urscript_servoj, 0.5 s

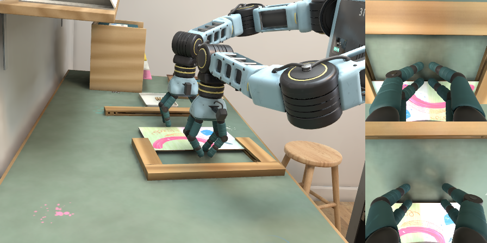R joints 72 56 -89 104 -104 79 41, 458 -243 21, 0 -1 -100, -99 -15 0, 60, tips 18 -38 131, 19 38 131, -19 39 131, -19 -38 131. L joints 64 11 -81 88 -116 92 83, 427 -29 23, 0 0 -100, 99 15 0, 8, tips 19 12 131, 19 -12 131, -19 -12 131, -19 12 131. Torso joints 672. Base. Camera 641 898 396, -16 -94 -31, -99 13 10
servoj([1.2647, 0.9722, -1.5576, 1.8103, -1.8078, 1.3867, 0.7108]) # right
rq_move(119) # right
set_thumb([0.018, -0.038, 0.131]) # right
set_index([0.019, 0.038, 0.131]) # right
set_middle([-0.019, 0.039, 0.131]) # right
set_ring([-0.019, -0.038, 0.131]) # right
servoj([1.1191, 0.1848, -1.4187, 1.5357, -2.0233, 1.6119, 1.4547]) # left
rq_move(237) # left
set_thumb([0.019, 0.012, 0.131]) # left
set_index([0.019, -0.012, 0.131]) # left
set_middle([-0.019, -0.012, 0.131]) # left
set_ring([-0.019, 0.012, 0.131]) # left
set_torso([0.672])
set_base([0.000, 0.000, 0.0000])

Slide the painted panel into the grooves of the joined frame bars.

servoj([1.2600, 0.8968, -1.5559, 1.8279, -1.8238, 1.4031, 0.8003]) # right
set_thumb([0.018, -0.037, 0.131]) # right
set_ring([-0.019, -0.038, 0.132]) # right
servoj([1.1075, 0.3003, -1.4116, 1.6500, -2.0139, 1.6149, 1.4501]) # left
rq_move(236) # left
set_middle([-0.019, -0.011, 0.131]) # left
set_ring([-0.019, 0.011, 0.131]) # left
set_base([0.000, 0.000, -0.0003])
